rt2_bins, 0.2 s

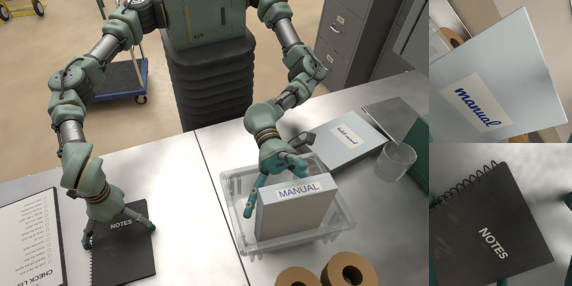R 611 -426 6, 0 0 -100, -46 89 0, 142, tips 0 -95 139, 79 46 141, -82 51 137. L 778 -17 164, 99 -8 -6, 6 1 100, 142, tips 0 109 127, 96 -55 129, -96 -55 129. Camera 1024 -229 717, -63 14 -76, 29 95 -7

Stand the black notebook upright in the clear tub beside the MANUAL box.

0 125 130 128 128 128 128 0 128 128 128 128 128 128 127 127 128 128 128 128 128 128 128 0 128 128 128 128 128 128 128 128 128
